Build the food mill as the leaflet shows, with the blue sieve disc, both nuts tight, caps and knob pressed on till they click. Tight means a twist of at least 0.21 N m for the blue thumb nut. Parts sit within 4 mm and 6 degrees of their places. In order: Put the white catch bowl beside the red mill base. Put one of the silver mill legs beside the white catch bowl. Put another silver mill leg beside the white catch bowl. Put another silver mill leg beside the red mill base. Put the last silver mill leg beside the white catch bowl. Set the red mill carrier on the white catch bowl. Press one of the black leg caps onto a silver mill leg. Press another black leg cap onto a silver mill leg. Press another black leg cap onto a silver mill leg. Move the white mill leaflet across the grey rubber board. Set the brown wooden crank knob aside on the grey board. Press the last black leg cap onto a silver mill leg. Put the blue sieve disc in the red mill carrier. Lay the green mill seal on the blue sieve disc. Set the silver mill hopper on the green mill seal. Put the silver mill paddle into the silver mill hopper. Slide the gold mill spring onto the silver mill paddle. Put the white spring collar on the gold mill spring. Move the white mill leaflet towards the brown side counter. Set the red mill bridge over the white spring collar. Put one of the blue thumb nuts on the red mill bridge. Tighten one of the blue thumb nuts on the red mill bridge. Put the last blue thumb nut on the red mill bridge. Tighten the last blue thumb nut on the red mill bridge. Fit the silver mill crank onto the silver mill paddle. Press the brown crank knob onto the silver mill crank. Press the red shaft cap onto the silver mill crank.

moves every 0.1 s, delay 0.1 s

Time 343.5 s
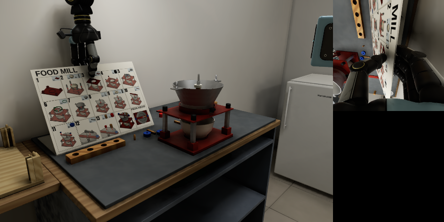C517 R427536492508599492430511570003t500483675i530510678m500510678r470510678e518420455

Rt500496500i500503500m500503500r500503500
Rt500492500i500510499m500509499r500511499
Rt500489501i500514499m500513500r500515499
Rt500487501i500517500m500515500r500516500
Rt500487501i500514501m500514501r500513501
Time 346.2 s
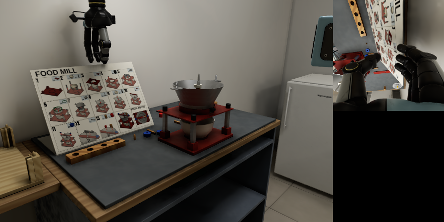C517 R441523494500600499447501585040t500467676i530530678m500531678r470530678e530398450

R547522506501521500500
R546522507501521500500
R546522511500520500500
R545523514500521500500
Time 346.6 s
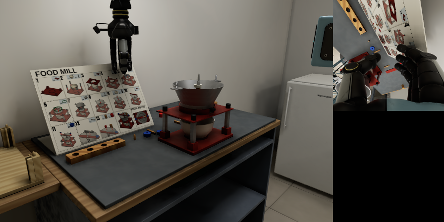C517 R464534498500600500479500598040t500467676i530530678m500531678r470530678e537389450

R543524517501521500500
R541524519501521500500
R540523522501521499500
R539523525501521499500
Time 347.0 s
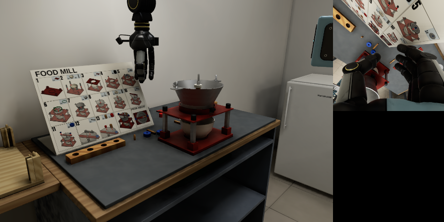C517 R482544507500600501512499599040t500467676i530530678m500531678r470530678e539389453

R537523528501521500500
R535523530501521500500
R534523533501520499500
R531523534501519499500e503518522
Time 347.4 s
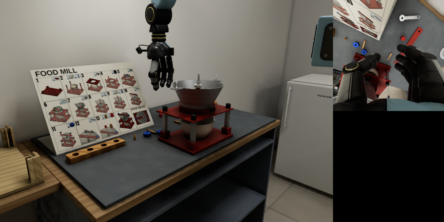C517 R497554520501600502542498591040t500467676i530530678m500531678r470530678e539395461

R530524534501519500500
R529525534501519500500
R524526530501516500500
R518527523501512499500
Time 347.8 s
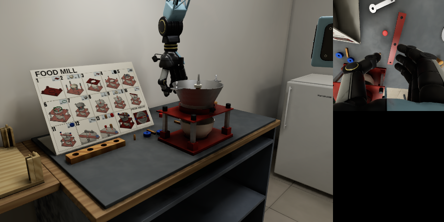C517 R508565534502600502565497576040t500467676i530530678m500531678r470530678e541405471

R512523515501508499500
R506518508501504500500
R502510503
hold
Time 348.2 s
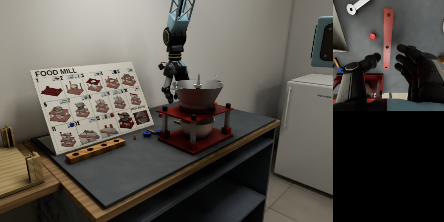C517 R512573539503600503571496571040t500467676i530530678m500531678r470530678e539411475

hold
hold
R500500500500501500500i500501500r500501500
Rt500492503i500513503m500509502r500514503
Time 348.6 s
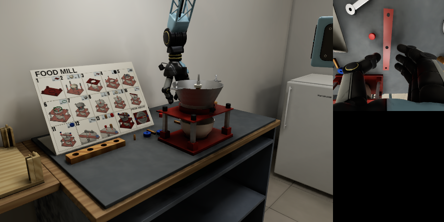C517 R512573539503600503571496571040t500467676i530530678m500531678r470530678e539411475

Rt500472506i500545503m500528505r500543503
Rt500453504i500566495m500545503r500568495
Rt500449498i500570482m500545499r500570483
Rt500464495i500546481m500535495r500547481
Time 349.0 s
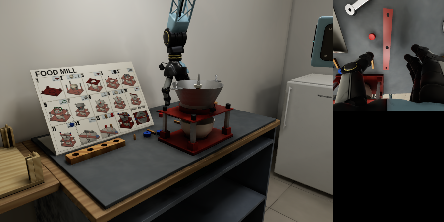C517 R512573539503600503571496570121t500428682i530593677m500572683r470595676e539411475

Ri500524487r500521488
Rt500490496i500514490r500515489
Rt500495498i500510492r500511491
Rt500499498i500507494m500499499
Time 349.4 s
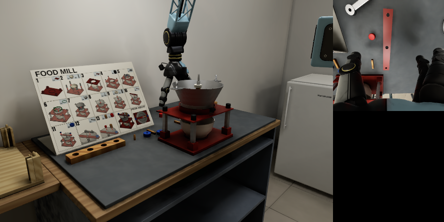C517 R512573539503600503571496570152t500408677i530621660m500590678r470622659e539411475

R500502500t500504499m500495499
R500503500t500508500m500492500r500502498
R500504500t500509500m500491500
R500504500t500510500m500490500
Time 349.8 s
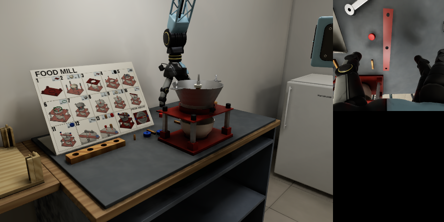C517 R512575539503600503571496570143t500416676i530625657m500582678r470622660e539412475

R501504500t500509500m500489500
R500504500t500507499m500489499
R500503500t500506500m500489500
R500503500t500506499m500489500
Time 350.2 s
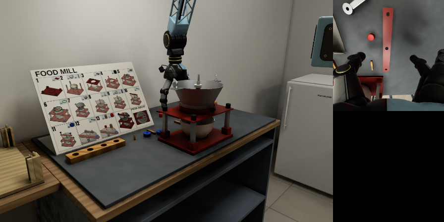C517 R512576539503600503571496570122t500424676i530625657m500570678r470622660e539413476

R500504500t500507499m500489500
R500504500t500508499m500489500
R500504500t500508500m500489500
R500503500t500509500m500489500
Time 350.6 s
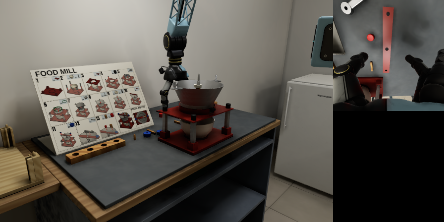C517 R512578539503600503571496570099t500433676i530625657m500555678r470622660e538415477

R500504500t500509500m500488495
R500505500t500509500m500488490
R500505499t500509500m500489486
R500505500t500510500m500490487
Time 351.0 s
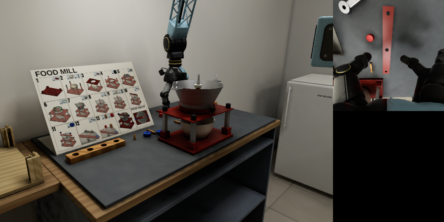C517 R512580539503600503571496570076t500441676i530625657m500541671r470622660e538416477

R500505500t500509499m500496493
R500505500t500510494m500496496
R500504500t500511489
R500504500t500511485
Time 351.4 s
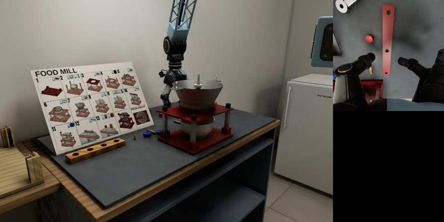C517 R512582539503600503571496570057t500453673i530625657m500533661r470622660e538418478

R500505500t500511487
R500506500t500506497i500499501m500496499
R500506499t500502504i500495504m500490497r500500499
R500505499t500496502i500500499m500499500r500503497
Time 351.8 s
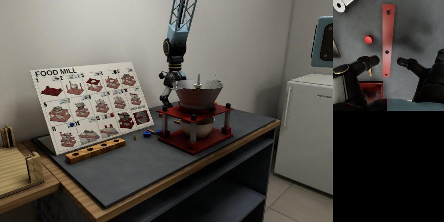C517 R512585539503600503571496570040t500465661i530624658m500529659r470621660e537420479

R500504500t500500496i500501499m500503501
R500504500t500502495
R501504500
R500503500r500505496
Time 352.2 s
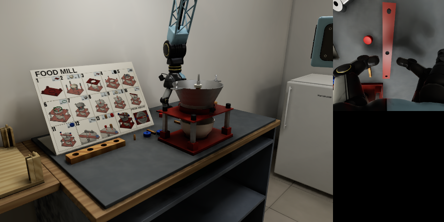C517 R512586539503600503571496570043t500465658i530625657m500531660r470620661e537421479

R500502500
R500502500
R500503500
R500503500
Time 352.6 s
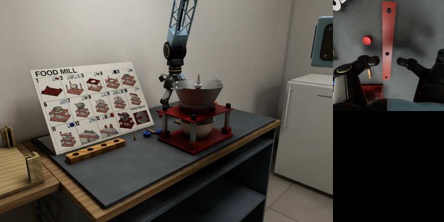C517 R512588539503600503571496570042t500466658i530625657m500531660r470625657e537422479

R500503500
R500503500
R500503500
R500502500
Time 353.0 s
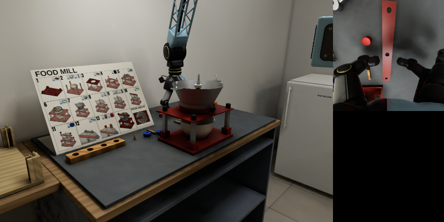C517 R512589539503600503571496570042t500466658i530625657m500531660r470625657e537423480

R500502500
R500502500
R500502500
hold
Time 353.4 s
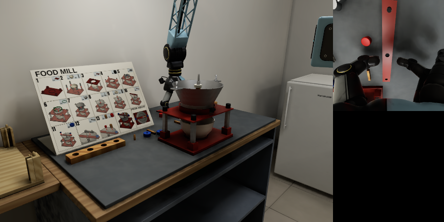C517 R512590539503600503571496570042t500466658i530625657m500531660r470625657e536424480

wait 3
R500501500
R500503500
R500505500
R500506500
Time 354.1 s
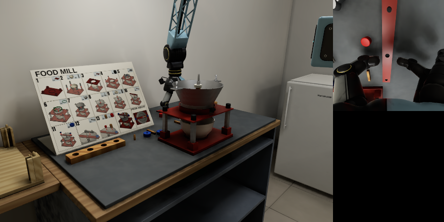C517 R512591539503600503571496570042t500466658i530625657m500531660r470625657e536425480

R500506500
R500506500
R500506500
R500505499
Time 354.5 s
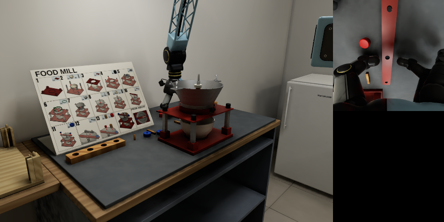C517 R511594539503600503571496570042t500466658i530625657m500531660r470625657e536427481

R500505499
R500504500
R500504500
R500504500
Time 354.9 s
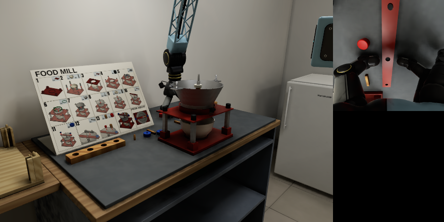C517 R511596539503600503571496570042t500466658i530625657m500531660r470625657e535429481

R500499500
hold
hold
R500500500
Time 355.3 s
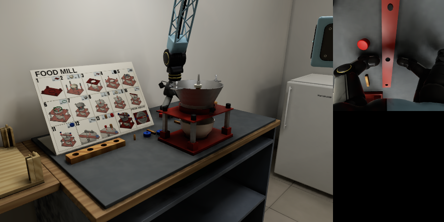C517 R511596539503600503571496570042t500466658i530625657m500531660r470625657e536429481

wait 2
Rt500504500m500497500
Rt500506500m500495500
Rm500495500
Rt500504500m500495500
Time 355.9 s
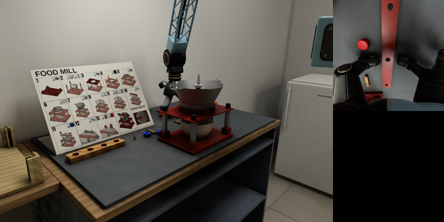C517 R511596539503600503571496570035t500470658i530625657m500528660r470625657e535429481

Rt500503500m500495500
Rm500495500
Rt500503500m500495500
Rt500503500m500495500
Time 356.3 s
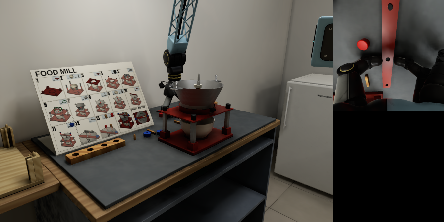C517 R511596539503600503571496570026t500473658i530625657m500523660r470625657e535429481

Rt500504500m500495500
Rt500500499m500499499
R501501500t500502498i500497503m500495497r500497502
Ri500493506r500495504
Rt500504498i500493506m500495498r500493506
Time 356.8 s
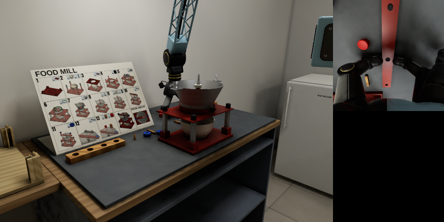C517 R512595539503600503571496570023t500474658i530624658m500520659r470623658e535429481

Rm500495499r500494505
Rt500503499i500496503r500493505
R500501500i500496503r500495504
hold
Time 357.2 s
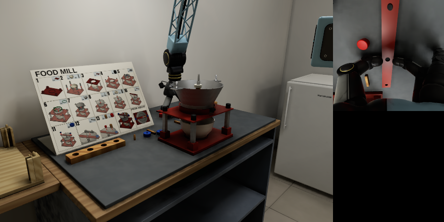C517 R512595539503600503571496570022t500474658i530617663m500520660r470616664e535428481

R500501500i500497502r500498502
hold
Ri500498501r500499500
hold
hold
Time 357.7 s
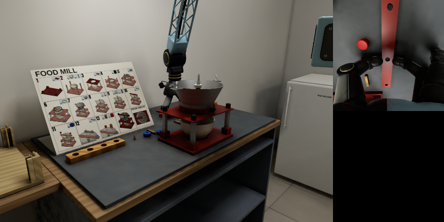C517 R512595539503600503571496570022t500474658i530613666m500520660r470613667e535429481

Ri500507495r500507495
Rr500507495
Ri500507495r500507495
Ri500507494r500507494
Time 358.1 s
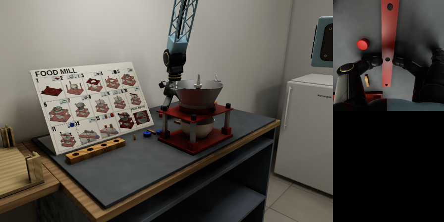C517 R512595539503600503571496570022t500474658i530618662m500520660r470618662e535429481

Ri500506495r500507494
Ri500505495r500506495
Ri500503497
hold
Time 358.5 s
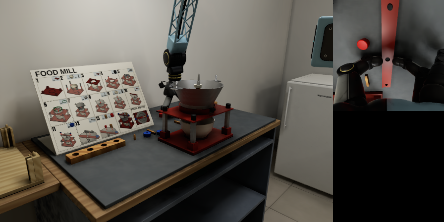C517 R512595539503600503571496570022t500474658i530624657m500520660r470625656e535429481

hold
R500497500
R500493500
R500491500
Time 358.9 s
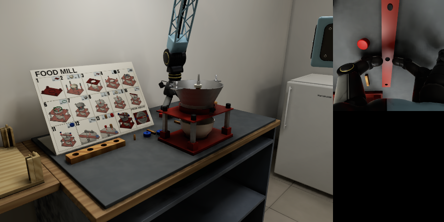C517 R512594539503600503571496570022t500474658i530625656m500519660r470627655e536427481

R500488500
R500481500
R500472500
R500460500
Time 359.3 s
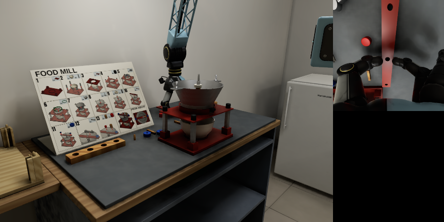C517 R512586539503600503571496570022t500474658i530625656m500519660r470627655e537421479

R500451499500499500500
R500447497500497500500
R502447493500495500500
R504450486499490499500
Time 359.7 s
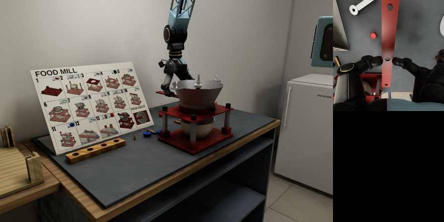C517 R512567538502600504569496572022t500474658i530626656m500519660r470627655e540408473

R505454479499484499500
R506463474499481499500
R507471471499479499500
R507479470499477500500
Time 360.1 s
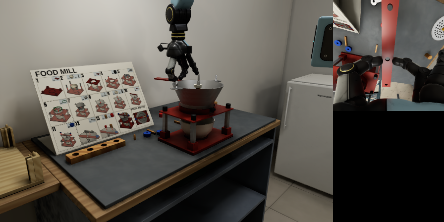C517 R515548527502600504546496589022t500474658i530626656m500519660r470627655e549388463

R508484470500477500500
R508487469500478499500
R507488469499478499500
R507488470499478500500
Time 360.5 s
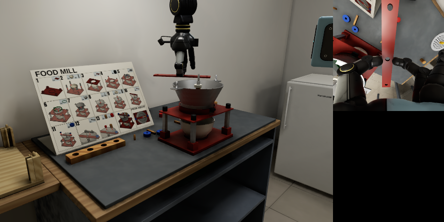C517 R518542514500600505513495599022t500474658i530626656m500519660r470627655e557378457

R508487471499478500500
R508487470499478499500
R507488469499478499500
R507488470499478500500
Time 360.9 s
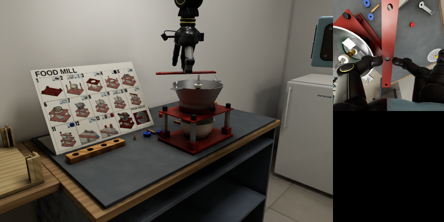C517 R521537503499600505483495598022t500474658i530626656m500519660r470627655e562372453

R509488471499479500500e521484491
R508488470500479500500e520485490
R507488470500478500500
R507489472499479499500
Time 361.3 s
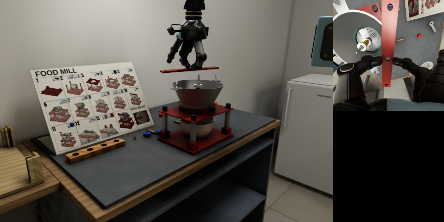C517 R525532490497600505452495587022t500474658i530626656m500519660r470627655e571364448

R507490476499482499500
R504495483499487500500
R502499489499492500500
R501501495
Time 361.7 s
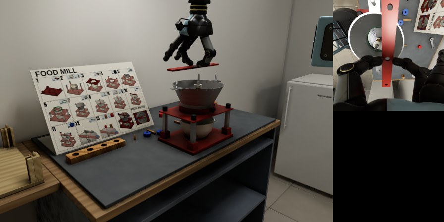C517 R528529480497600503431495572022t500474658i530626656m500519660r470627655e577360444

R501501498
R501500499500500500500
R500499500
hold
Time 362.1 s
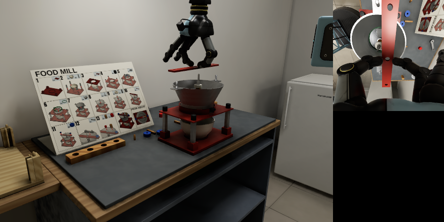C517 R528529479497600503431496572022t500474658i530626656m500519660r470627655e577360444

hold
hold
R500500499
R501501497499500500500
R502501495
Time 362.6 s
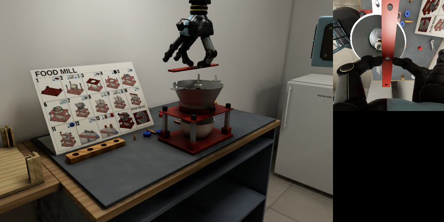C517 R528529479497600503431496572022t500474658i530626656m500519660r470627655e577360444

R502501494
R501501494
R501501494499500500500
R502501495
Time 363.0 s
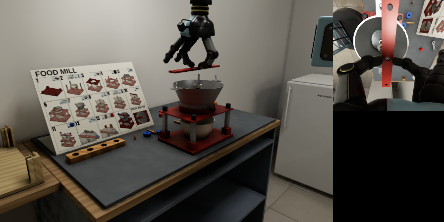C517 R529530476497600502431497572022t500474658i530626656m500519660r470627655e577360443

R502500495
R501500494499499500500
R501501494
R502501495
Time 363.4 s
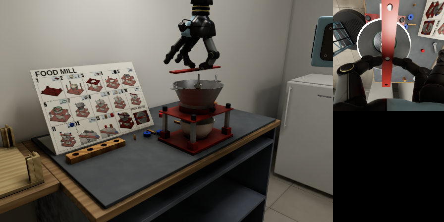C517 R529530474497600501430497571022t500474658i530626656m500519660r470627655e577359443

R502501495
R501501495
R501502497499500500500
R501502499
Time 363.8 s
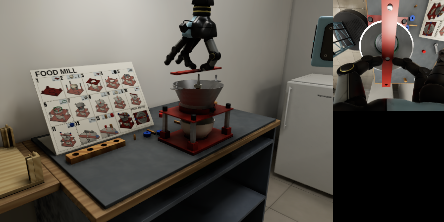C517 R530531472497600500430498571022t500474658i530626656m500519660r470627655e577359443

R501503500
R500504499
R500505499
R500505500
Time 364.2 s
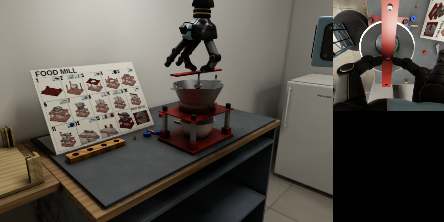C517 R530533472497600500430498571022t500474658i530626656m500519660r470627655e576360444

R500505500
R500505500
R500505500
R500505500
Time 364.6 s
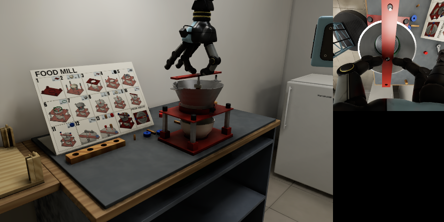C517 R530535472497600500430498571022t500474658i530626656m500519660r470627655e575361445

R500505500
R500505500
R500505500
R500505500
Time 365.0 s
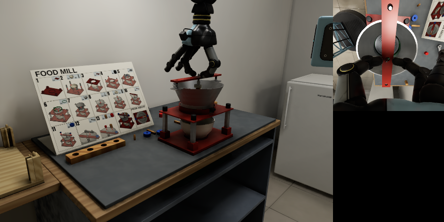C517 R530538472497600500430498571022t500474658i530626656m500519660r470627655e573363447

R500504500
R500504500
R500505500
R500505500
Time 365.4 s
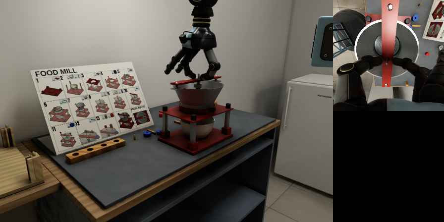C517 R530540472497600500430498571022t500474657i530626656m500520660r470627655e571364448

R500499500
Rr500502498
hold
hold
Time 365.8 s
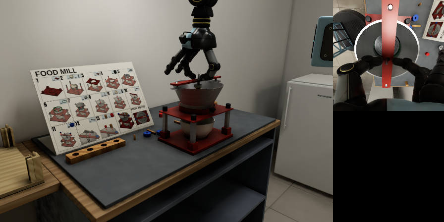C517 R530539472497600500430498571022t500474658i530626656m500519660r470628654e571364448

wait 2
R501499500
R501497500
R501498499500501500500
hold
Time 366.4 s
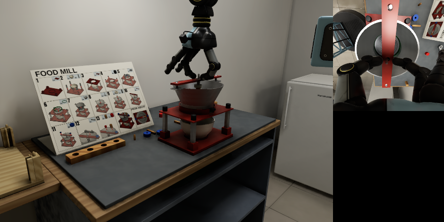C517 R530539472497600500430498572022t500474658i530626656m500519660r470628654e572364448

R500501500500501500500
R500500500
hold
hold
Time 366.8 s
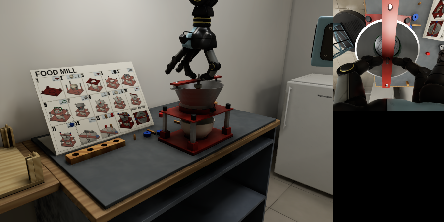C517 R530539472497600500431498573022t500474658i530626656m500519660r470628654e571364448

hold
R500500500
R500502500
R500504500
R500504500
R500504500
